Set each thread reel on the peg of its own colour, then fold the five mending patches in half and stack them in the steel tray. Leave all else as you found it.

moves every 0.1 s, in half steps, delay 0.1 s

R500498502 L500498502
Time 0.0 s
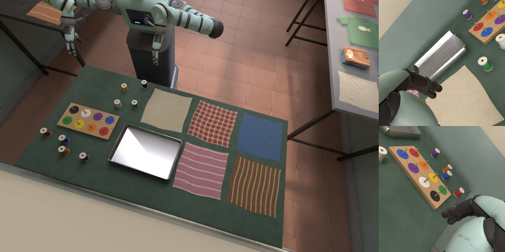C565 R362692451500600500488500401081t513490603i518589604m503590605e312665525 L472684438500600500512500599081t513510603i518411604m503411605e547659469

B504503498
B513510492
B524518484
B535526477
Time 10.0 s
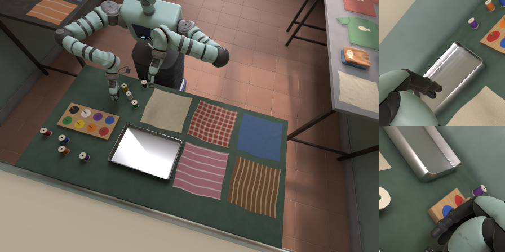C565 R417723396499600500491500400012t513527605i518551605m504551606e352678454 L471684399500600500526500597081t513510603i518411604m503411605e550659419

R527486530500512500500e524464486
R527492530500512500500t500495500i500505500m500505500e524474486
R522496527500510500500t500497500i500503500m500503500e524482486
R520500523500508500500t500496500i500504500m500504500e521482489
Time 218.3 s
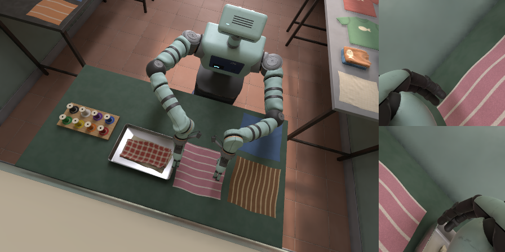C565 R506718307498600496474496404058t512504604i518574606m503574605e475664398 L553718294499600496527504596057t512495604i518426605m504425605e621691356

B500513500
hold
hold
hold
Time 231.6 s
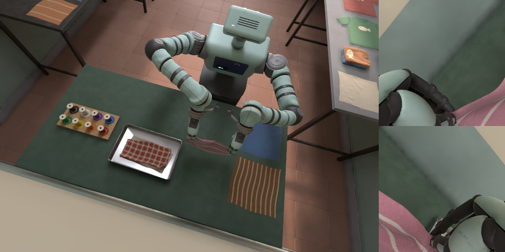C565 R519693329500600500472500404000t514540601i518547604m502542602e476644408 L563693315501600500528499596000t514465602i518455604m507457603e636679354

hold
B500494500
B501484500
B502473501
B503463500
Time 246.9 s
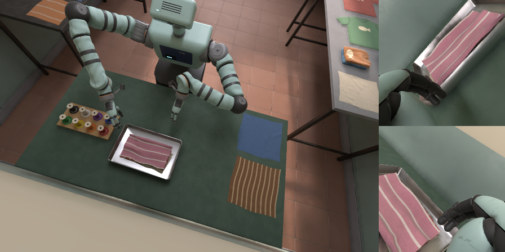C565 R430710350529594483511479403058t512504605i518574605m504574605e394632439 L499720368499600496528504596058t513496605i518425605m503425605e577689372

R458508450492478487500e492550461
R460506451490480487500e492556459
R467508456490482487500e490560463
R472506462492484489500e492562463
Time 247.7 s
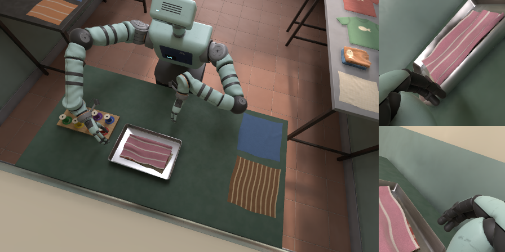C565 R416714332549586485532466412058t512504605i518574605m504574605e392652424 L499720368499600496528504596058t513496605i518425605m503425605e577689371

R493502491495496497500
hold
hold
hold
hold
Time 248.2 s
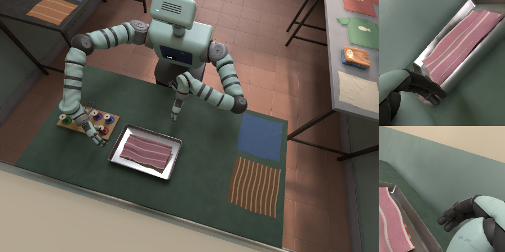C565 R414715330551585484534463413058t512504605i518574605m504574605e392656422 L499720368499600496528504596058t513496605i518425605m503425605e577689372

hold
R503496504
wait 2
R505496503502504502500 L499496494i499500500
R507496503503508506500 L496496486502500500500t500497500i499503500m500502500
R509496503503508508500 L495498483t500500499i500501500m500501500
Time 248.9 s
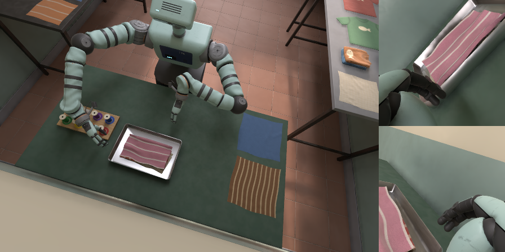C565 R415715330550585484532465412058t512504605i518574605m504574605e392656422 L499720367499600496528504596058t512496605i518425605m503425605e577689372

R509496505503510508500 L497498478502500500500t500496500i500504500m500502500
R513496506503514508500t501505500i500497500m500498500 L494496473t501487499i500509499m500506499
R515496506505516509500t500502500i500498500 L493496469502500500500t500499500i500501500m500501500
R521496507506518511500t500507500i500495500m500497500 L492496463t500503500i500497500
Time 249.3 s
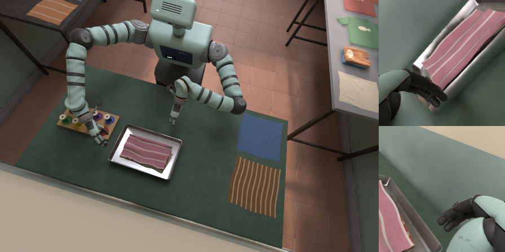C565 R417715330543589482526469408054t513506605i518573605m504574605e393651424 L497720361500600498528501596044t513488604i518432605m504430605e576691372

R526496508506520511500t500500499i500499500m500499500 L489496457t500505500i500496500m500499500
R529496508506524513500t500499500 L489498453500500500500t500502500i500499500
R534498509508526515500t500498500m500499500 L489498451i500501500m500501500e484526500
R540498510509526517500 L488496449
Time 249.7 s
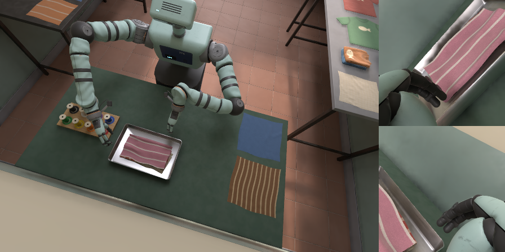C565 R422715331531593480512475404052t513507604i518571605m504572605e397643425 L495720351501600500528500596051t513492605i518429605m504429605e574693372

R542498510509526517500m499500500 L488496447t500499500
R542500510508526515500t500501500i500499500m500499500e558470481 L488500449498502502500m500501500
R542502510506526515500e554480480 L489504451496502503500i500501500
R542510512508524515500t500506500i500497500m500498500e545492479 L487508455492500503500
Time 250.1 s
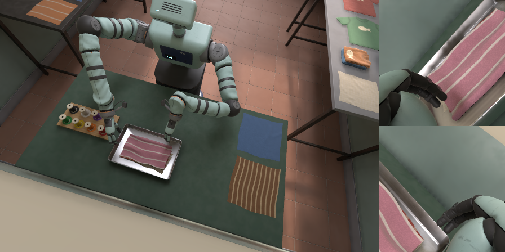C565 R430715333516597481495482402051t513507604i518571605m503571605e407634423 L492720339500600500529500596050t513492605i518429605m504429605e570697371

R544516511506522515500t500501500i500499500m500499500e541502476 L490512459490498503500
R542524512506518513500e536512472 L491514465488500504500
R540526510505516509500e532518471 L492512471488500504500t500499500i500501500
R534526511505514507500e524524472 L494512477490500502500
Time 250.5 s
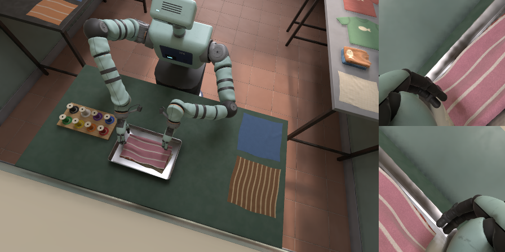C565 R439720335504599485481486403048t513509604i518569605m504570605e416634418 L489723330498600494528507596049t513492605i518430605m504430605e568700372

R530522510503512508500e516526475 L495510483492500501500
R528520508503510506500e514528476 L496508484492500503500
R521516505503508506500e513524480 L496504486
R513508504e506518487 L497502494496500501500
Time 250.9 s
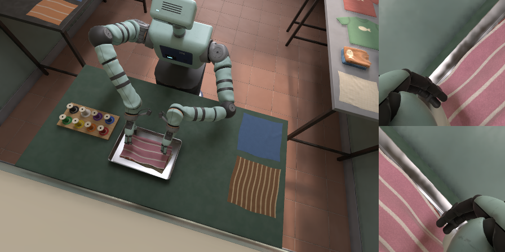C565 R445726336497599488473487405048t512509604i518569605m504570605e420638414 L488726325497599488528512595048t513491605i518431605m504430605e567703372

hold
hold
hold
hold
hold
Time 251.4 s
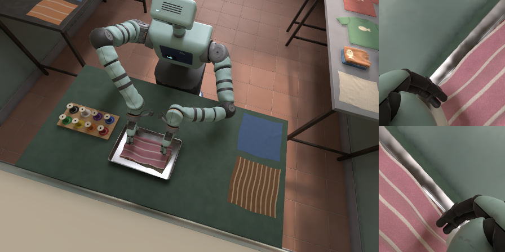C565 R446727336496599488472488405048t512509604i518569605m504570605e421639412 L488727324497599487528513595048t513491605i518431605m504430605e566703372

R498496502
hold
R498498502
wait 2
R500504502 L500504502
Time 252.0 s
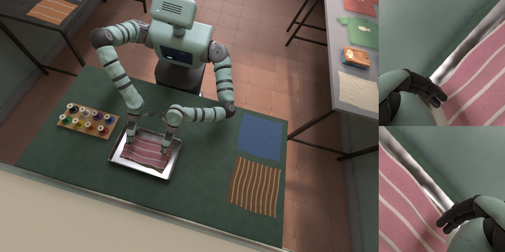C565 R446727336496599488472488405048t512509604i518569605m504570605e420639412 L488727324497599487528513595048t513491605i518431605m504430605e566703372

R500514502e490528487 L500514502502500500500
R500526500e484536486 L498526500
R498532500502502498500e491538483 L498530498502500500500
R498528500 L498526500
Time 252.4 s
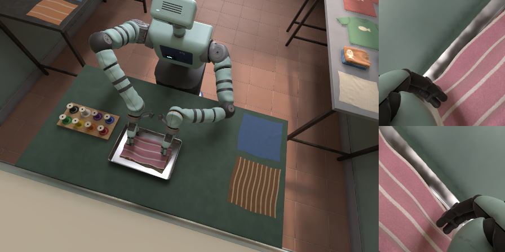C565 R446731336496599489472488405048t512509604i518570605m504570605e419643411 L488732324497599488528512595048t513491605i518431605m504430605e566705373

R500518500 L500518502502500500500
R500506502 L500508502
R501500504500500500500
hold
